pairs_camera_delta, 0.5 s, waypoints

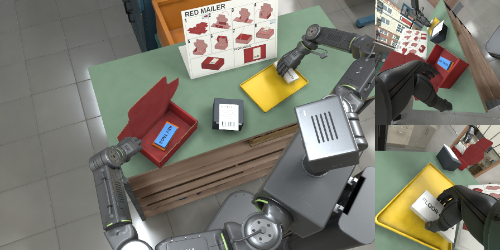R 443 -234 1475, -2 44 90, -86 44 -24, 50, tips 13 7 105, 17 69 105, 3 69 105, -10 68 102, -23 66 92. L -199 105 1155, -22 28 93, -70 62 -35, 72, tips 13 3 104, 18 -81 105, 3 -82 105, -11 -82 102, -23 -82 89. Base. Camera 1246, 2 -44 -90

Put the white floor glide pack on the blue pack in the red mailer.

R: position x=-92 y=+0 z=-90 rotation rx=-0.1 ry=+6.1 rz=+12.2 grip=-15 thumb thumb_x=-1 thumb_y=+15 thumb_z=-1 index index_x=+0 index_y=-8 index_z=-1 middle middle_x=+0 middle_y=-5 middle_z=-1 ring ring_x=+0 ring_y=-2 ring_z=+0 little little_x=+0 little_y=+0 little_z=+0 | L: position x=+0 y=+1 z=-1 rotation rx=+0.1 ry=+0.0 rz=+0.0 grip=-1 thumb thumb_x=+0 thumb_y=+0 thumb_z=+0 index index_x=+0 index_y=+0 index_z=+0 middle middle_x=+0 middle_y=+1 middle_z=+0 ring ring_x=+0 ring_y=+0 ring_z=+0 little little_x=+0 little_y=+0 little_z=+0 | base forward=+0 left=+0 turn_left=+0.0
